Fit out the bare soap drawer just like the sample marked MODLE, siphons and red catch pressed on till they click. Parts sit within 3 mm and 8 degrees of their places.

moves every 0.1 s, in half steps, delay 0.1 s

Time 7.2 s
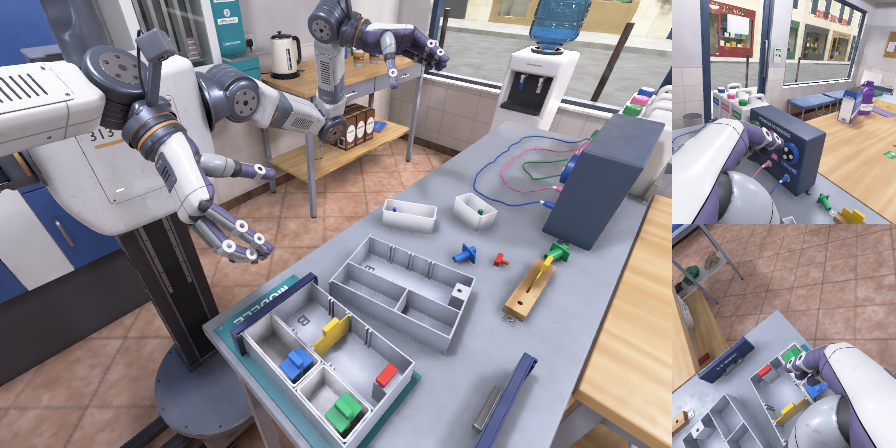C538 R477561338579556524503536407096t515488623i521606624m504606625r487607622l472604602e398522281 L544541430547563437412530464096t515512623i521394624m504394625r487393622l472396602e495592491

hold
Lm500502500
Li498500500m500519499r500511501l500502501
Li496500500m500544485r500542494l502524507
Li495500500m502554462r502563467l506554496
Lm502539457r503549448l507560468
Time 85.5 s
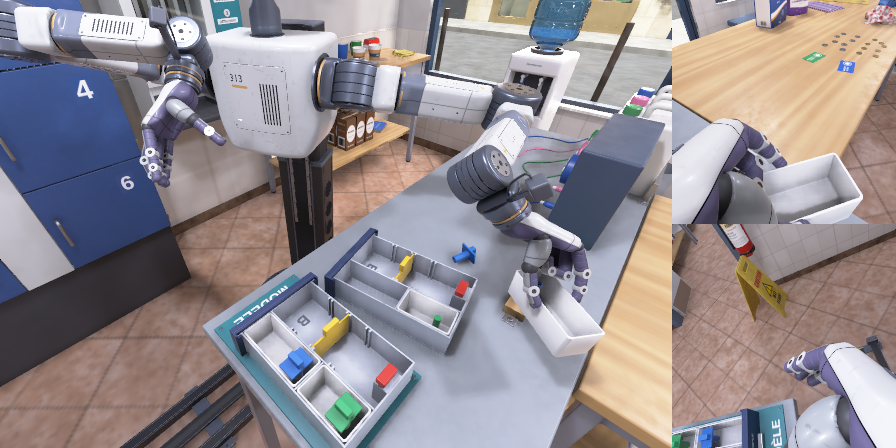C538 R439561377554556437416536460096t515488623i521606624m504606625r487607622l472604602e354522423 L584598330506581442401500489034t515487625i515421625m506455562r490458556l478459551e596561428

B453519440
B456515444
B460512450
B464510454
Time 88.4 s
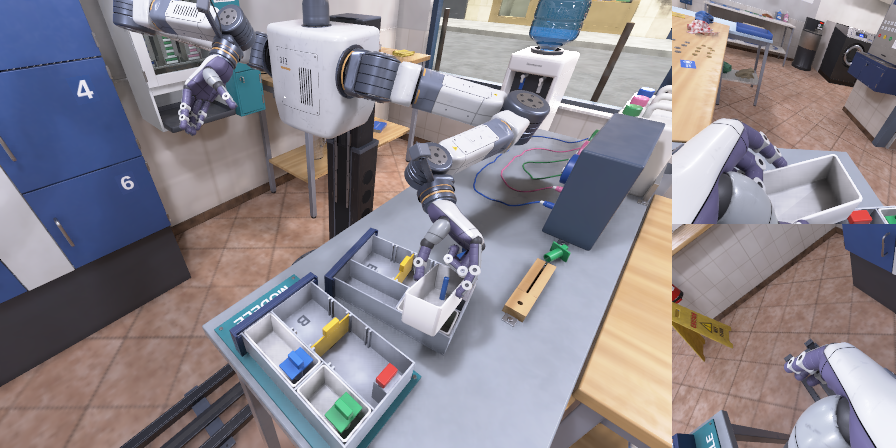C538 R433561424528556422407536493096t515488623i521606624m504606625r487607622l472604602e373522501 L541596338454557432423512563034t514487625i515421625m506455562r490457556l478459551e608569438

L483502518488536494500
L482500516490536493500
L482498516492536493500
L482498516492536493500
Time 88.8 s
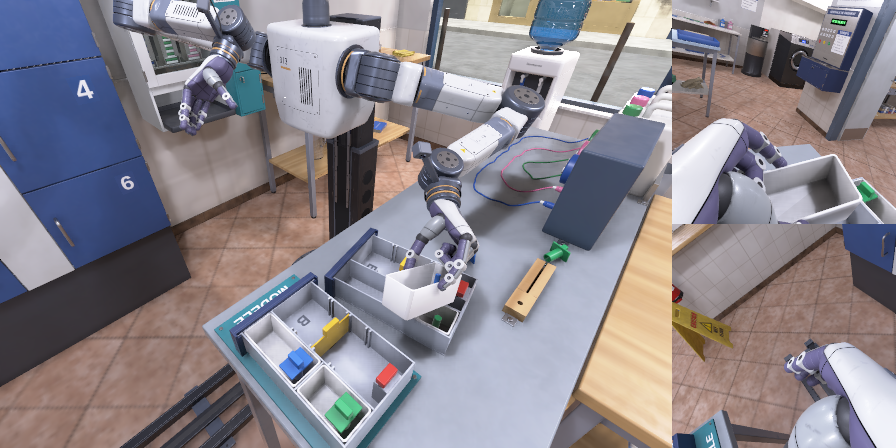C538 R433561424528556422407536493096t515488623i521606624m504606625r487607622l472604602e373522501 L537596342440554441442522578034t514487625i515421625m506455562r490457556l478459551e610569447

L484498515494536492500
L484500515496536491500
L481500514497536490500
L481500512499536488500
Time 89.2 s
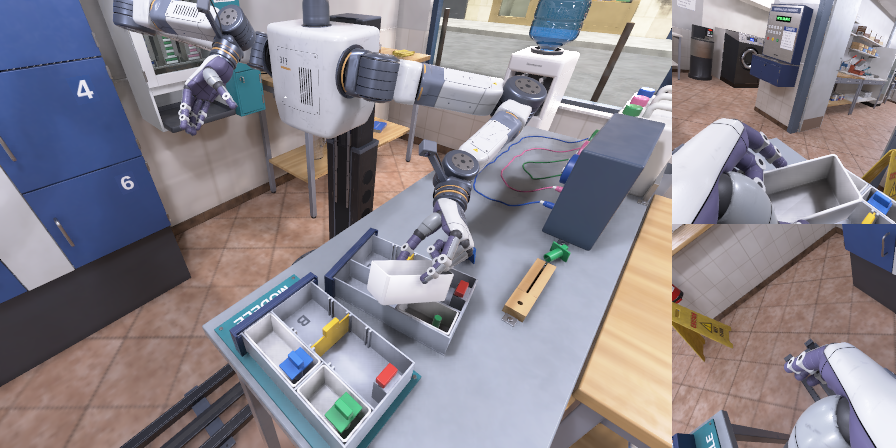C538 R433561424528556422407536493096t515488623i521606624m504606625r487607622l472604602e373522501 L533596346430556456466528590034t514487625i515421625m506455562r490457556l478459551e611564451

L481500512503536488500
L483500510503536488500
L481500512505536486500
L481500512506534488500
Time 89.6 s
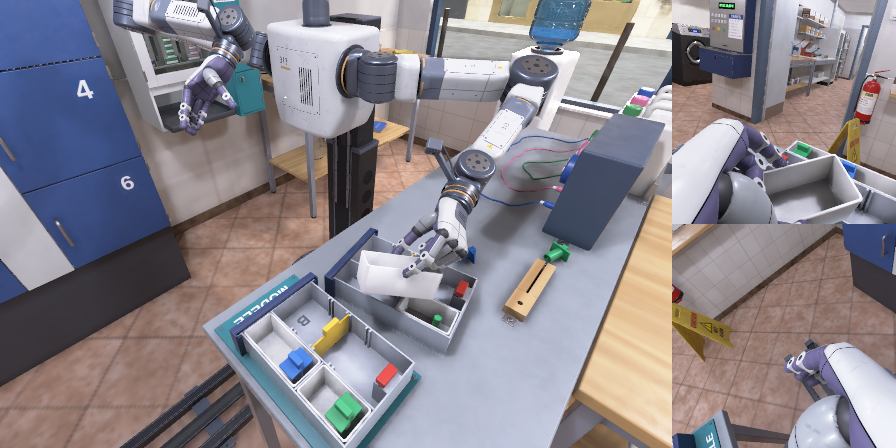C538 R433561424528556422407536493096t515488623i521606624m504606625r487607622l472604602e373522501 L529596349426562475493529595034t514487625i515421625m506455562r490457556l478459551e611551446

L480500510508534487500
L480500510509532486500
L480502510511532484500
L480504510511532484500
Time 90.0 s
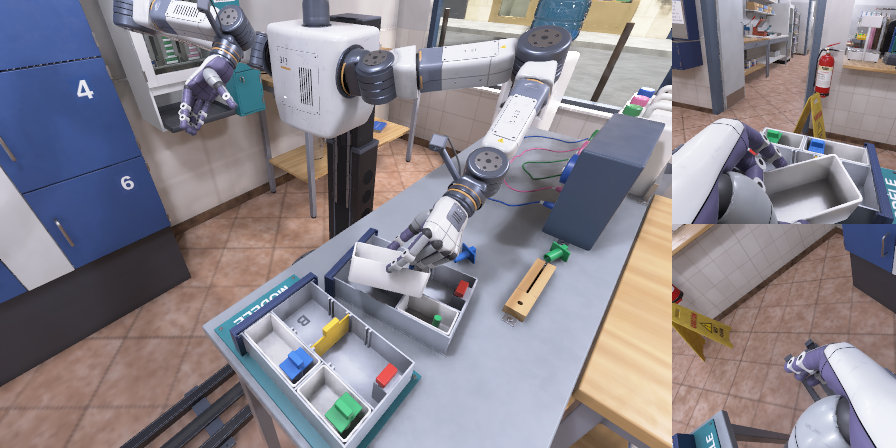C538 R433561424528556422407536493096t515488623i521606624m504606625r487607622l472604602e373522501 L525597352429570497519523595034t514487625i515421625m506455562r490457556l478459551e607536437

L480506510511532484500
L481508512512532483500
L483510510512530483500
L483512508514526485500e472484459
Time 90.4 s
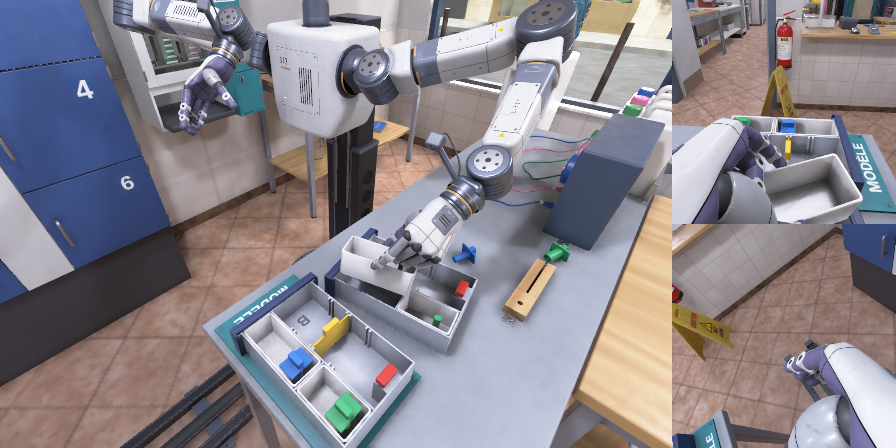C538 R433561424528556422407536493096t515488623i521606624m504606625r487607622l472604602e373522501 L521598355440578518543512589034t514487625i515421625m506455562r490457556l478459551e600525427

L485516506510520487500
L491518504506514491500
L497512502504506495500t502488499
L500504500502502499500
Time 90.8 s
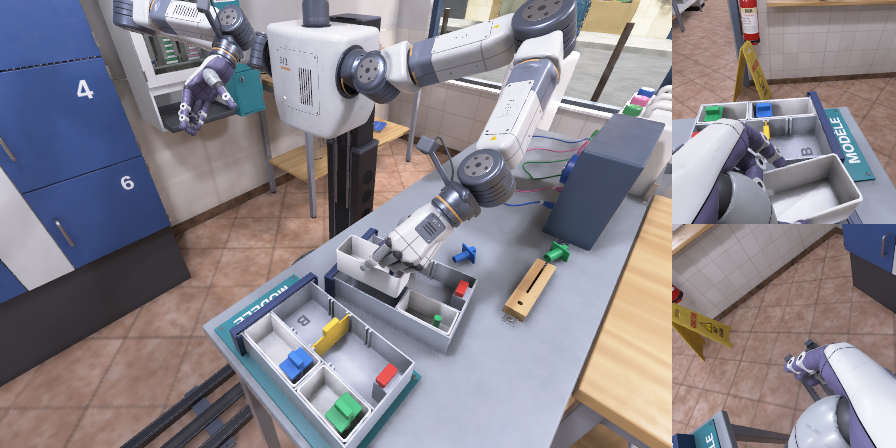C538 R433561424528556422407536493096t515488623i521606624m504606625r487607622l472604602e373522501 L519601357451581533557501582034t514487625i515421625m506455562r490457556l478459551e595523420

hold
hold
L498504501502502499500
L497510500
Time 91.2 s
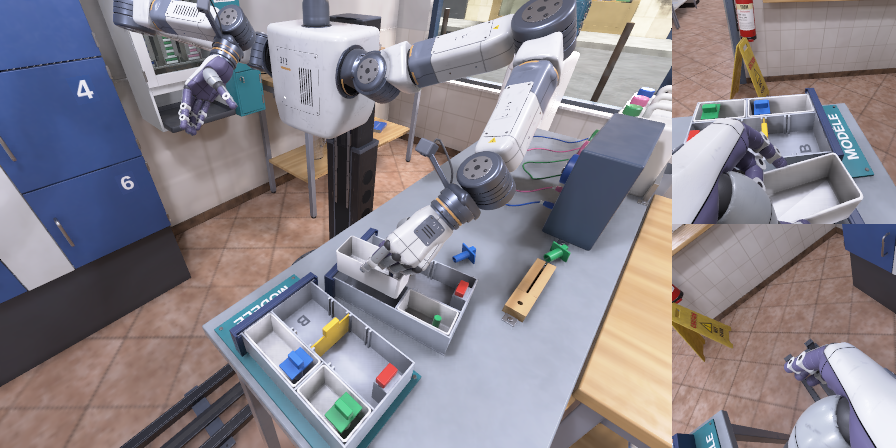C538 R433561424528556422407536493096t515488623i521606624m504606625r487607622l472604602e373522501 L519602357452581534558500582034t515487625i515421625m506455562r490457556l478459551e595523419

L497514500
L500516500
L500514500
L500514500
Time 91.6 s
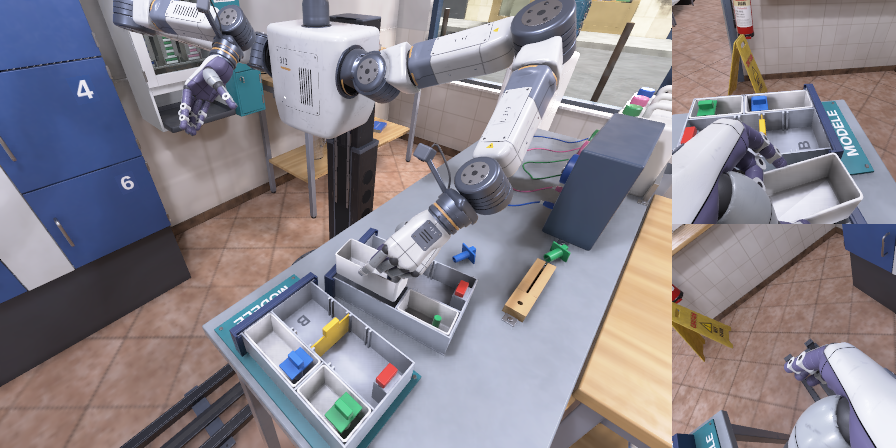C538 R433561424528556422407536493096t515488623i521606624m504606625r487607622l472604602e373522501 L518605357453581535558499581034t515487625i515421625m506455562r490457556l478459551e595524418

L500524500
L500536500
L502542499
L500540497
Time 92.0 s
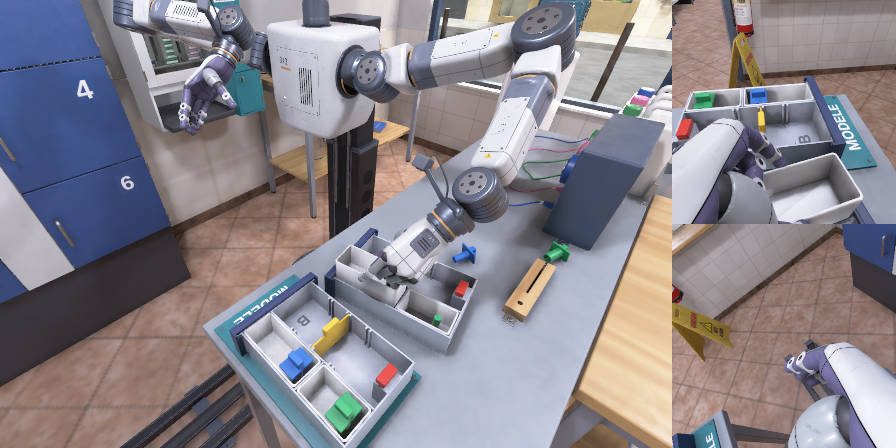C538 R433561424528556422407536493096t515488623i521606624m504606625r487607622l472604602e373522501 L518610358453581535559499581034t515487625i515421625m506455562r490457556l478459551e595527416

L500534500
L498526501
L500514500
hold
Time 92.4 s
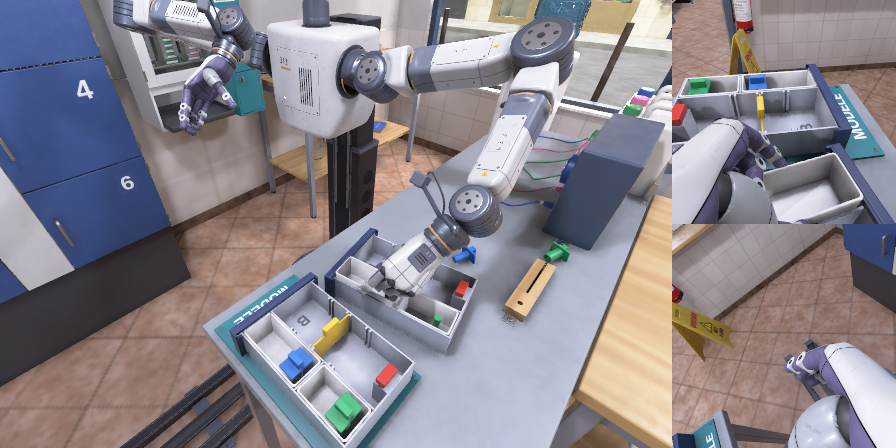C538 R433561424528556422407536493096t515488623i521606624m504606625r487607622l472604602e373522501 L518617357453581535558499581034t515487625i515421625m506455562r490457556l478459551e595532413

hold
hold
Lt500494499i501506499
Lt499500500i500501500
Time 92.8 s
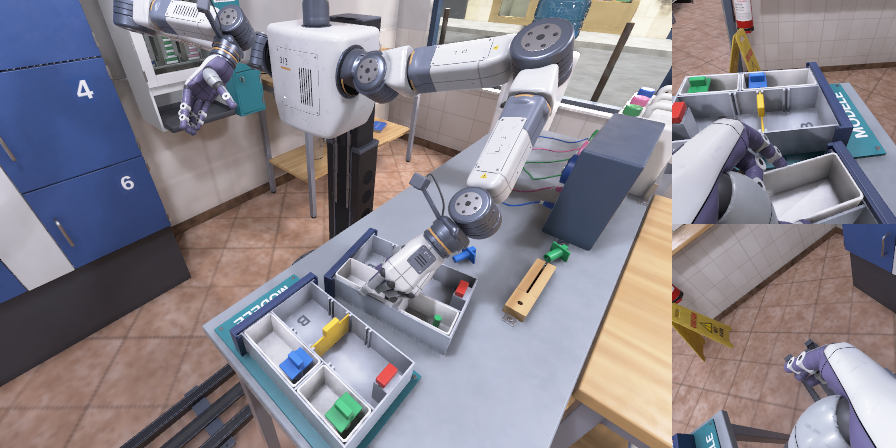C538 R433561424528556422407536493096t515488623i521606624m504606625r487607622l472604602e373522501 L518617357453581535558499581034t516487625i515421625m506455562r490457556l478459551e595532413

Lt500502500i500498500
Lt500504500i500496500
Li500496500
hold
Lm500501504r500502503l500500502
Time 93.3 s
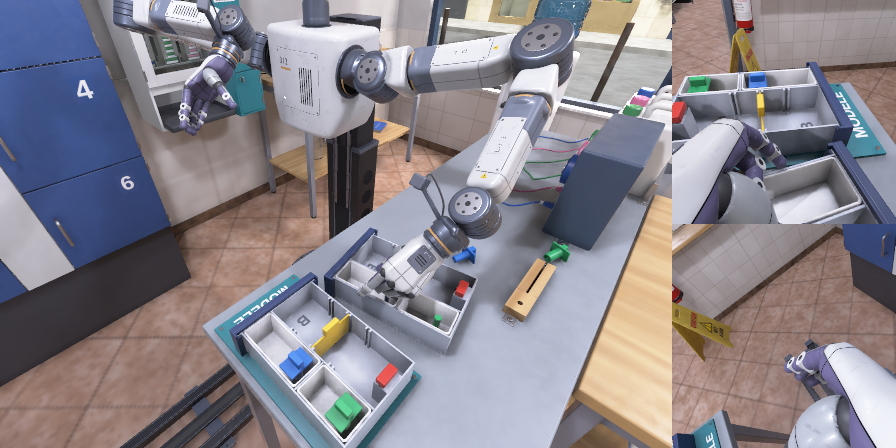C538 R433561424528556422407536493096t515488623i521606624m504606625r487607622l472604602e373522501 L518617357453581535558499581041t515492624i515416625m506455562r490457556l478459551e595532413

Lm500501506r500501503l500501503
L500496500t500499500m500500506r500502506l501503504
L500486500m500500506r500500504l501502505
L500478500m500500505r500500504l500500503
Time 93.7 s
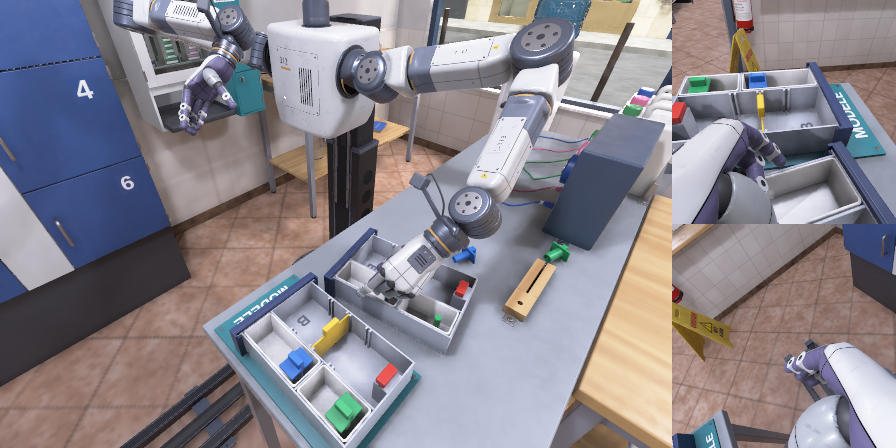C538 R433561424528556422407536493096t515488623i521606624m504606625r487607622l472604602e373522501 L518617357453581535558499581041t516492624i515416625m506456569r490459561l478461555e595532413

L501472502m500501504r500500502l500499503
L500478503r500500502l500500502
L498488501r500500502
Lm500500501
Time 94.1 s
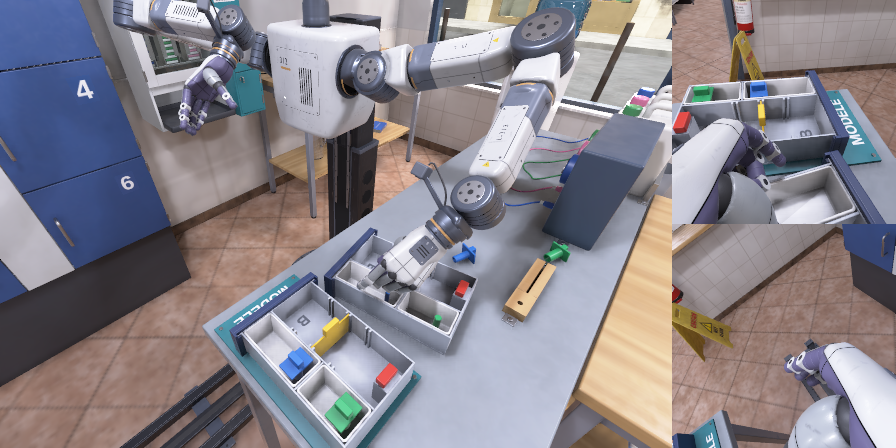C538 R433561424528556422407536493096t515488623i521606624m504606625r487607622l472604602e373522501 L518612357453581535558499581040t516491624i515416625m506457574r490459564l478461559e595529415

Lr500501501l501500501
Lr500501501
L501498502t500495500i500506500
L506488501500504500500t500489500i500512500
L512476503499508498500t500489500i500512500
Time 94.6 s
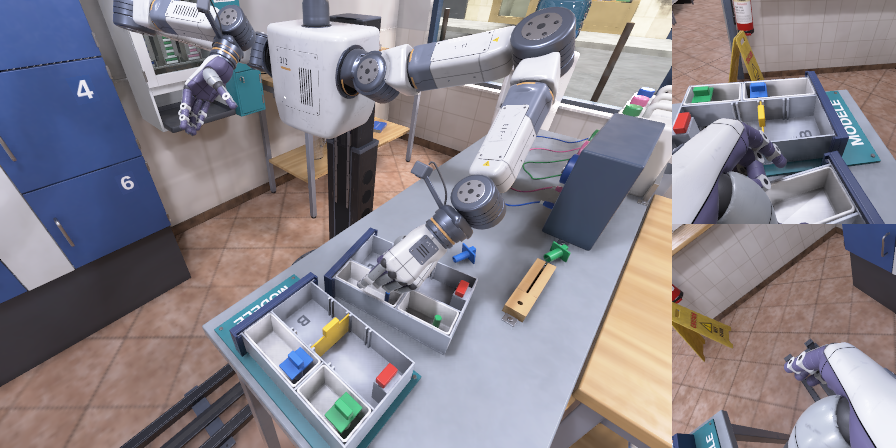C538 R433561424528556422407536493096t515488623i521606624m504606625r487607622l472604602e373522501 L518612358453581535559499581035t516488624i515419626m506457574r490460566l479461560e595528415

L524474505496514495500t500490500i500512500
L534476509495518494500t499491500i500511500
L546478511492524493500t500491500i500506500e509492518
L554480515491530492500t500499499i500503499
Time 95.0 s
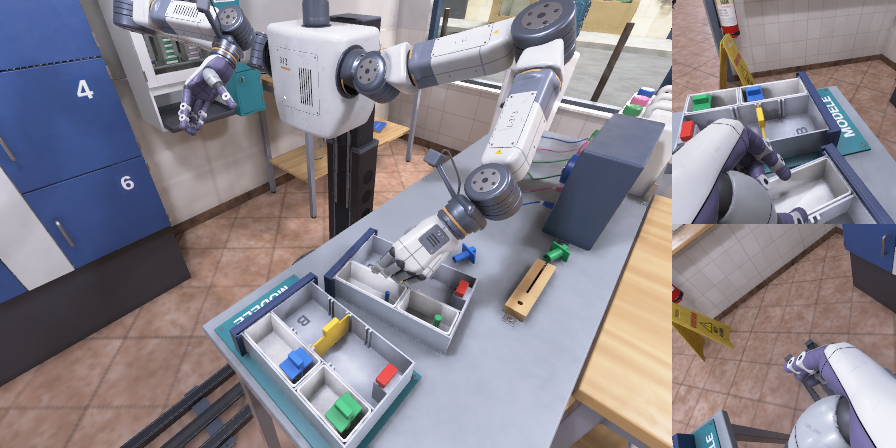C538 R433561424528556422407536493096t515488623i521606624m504606625r487607622l472604602e373522501 L524607359460583537567499574015t515475625i515434626m506457574r490460566l479461560e595525417

L558484517490532490500t501495498i501508498m500500498r500500498l500500499
L560488517490534490500t500499500i500502500m500499500r500500499
L563490518488536491500t500495499i500504499m500500499
L564492519487536492500t500492499i501506498m500500497r500500497l500500497
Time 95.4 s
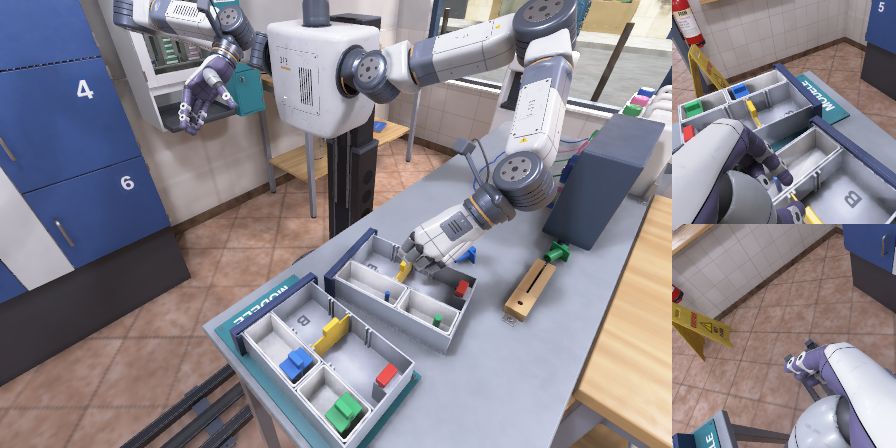C538 R433561424528556422407536493096t515488623i521606624m504606625r487607622l472604602e373522501 L537604363474589539582499557008t516471624i516439625m506456574r490460565l479461559e596523421

L564494519487536492500t499499501i499497501m500500501r500500501l500500501
L564494519485534494500t500501501i500499501m500500501r500500501l500500501
L562494519486534495500t500503501i499495501m500500502r500500502
L562496519486534495500r500500501
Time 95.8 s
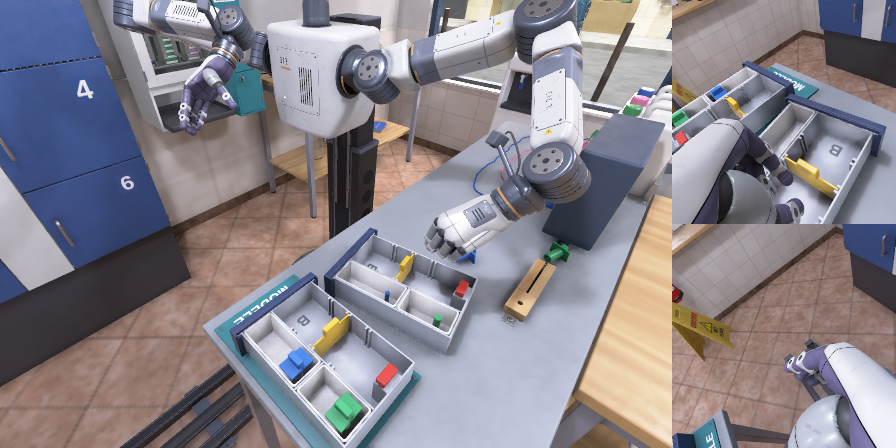C538 R433561424528556422407536493096t515488623i521606624m504606625r487607622l472604602e373522501 L551602366488593533594500534005t515469624i516439625m506457573r490460565l478461559e598522425

L563498521486536495500
L564498519486536498500
L564498519486536498500e510506517
L564498519486534498500e512508519
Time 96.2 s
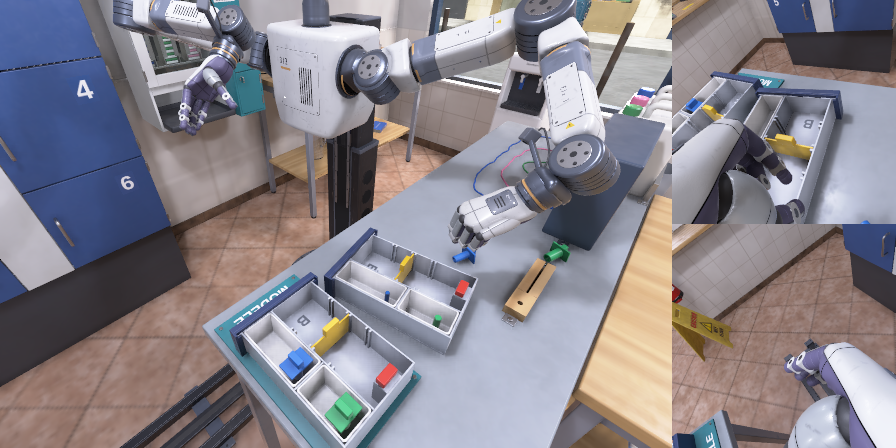C538 R433561424528556422407536493096t515488623i521606624m504606625r487607622l472604602e373522501 L565602370498597525600500509007t515469624i516438625m506457574r490460566l478461559e599521428

L563500521486534501500
L566500521486534501500
L566500521486534501500
L566500521487534502500
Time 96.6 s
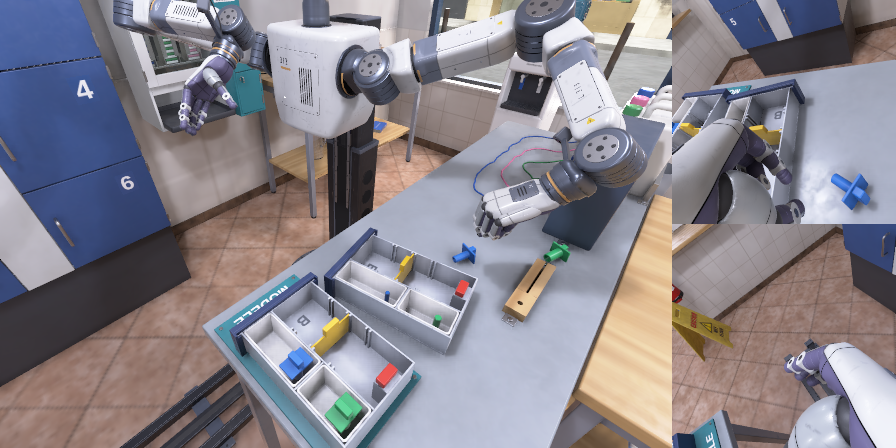C538 R433561424528556422407536493096t515488623i521606624m504606625r487607622l472604602e373522501 L579602374502599515599500484007t515469624i516438625m506457574r490460566l478461559e601522432

L566502521486536505500
L567504520486536505500
L567504520486534505500
L567504520486534505500
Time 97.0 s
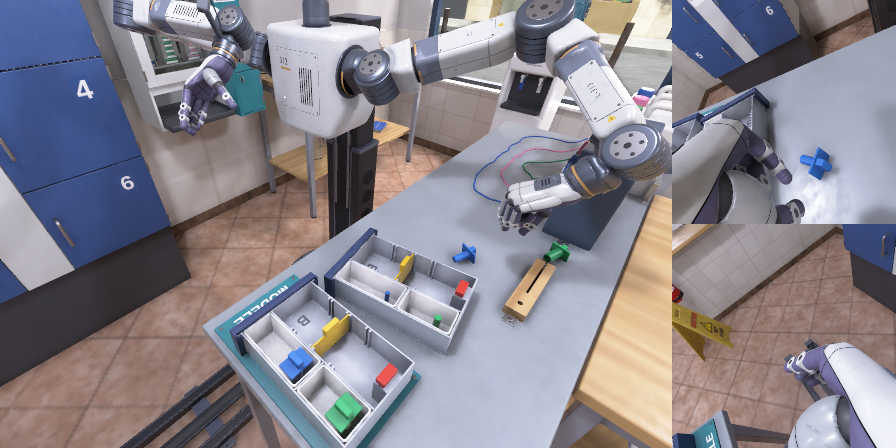C538 R433561424528556422407536493096t515488623i521606624m504606625r487607622l472604602e373522501 L592602378501600504592501460007t515469624i516438625m506457574r490460566l478461559e603524435

L567506520488536507500
L567508520488536507500
L567510520489534508500
L569512519489534508500e508526501
